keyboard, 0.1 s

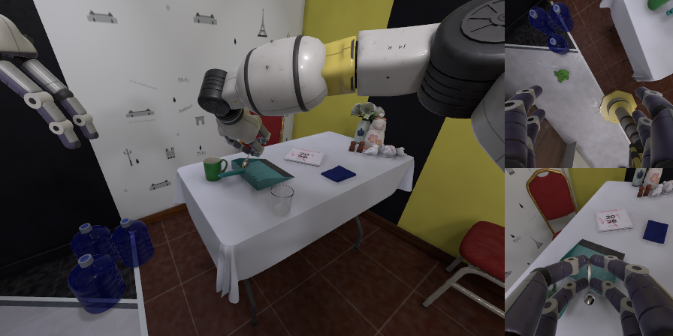R 2 299 770, 28 69 67, 87 11 -47, 3, tips 29 -14 234, 29 15 234, -29 13 234, -29 -13 234. L -496 138 417, 0 100 0, 100 0 3, 202, tips 29 117 235, 29 -117 235, -29 -117 235, -29 117 235. Camera 485, 0 47 88, 100 0 0

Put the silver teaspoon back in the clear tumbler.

R> d2 r2 s6 k1 q4 x3
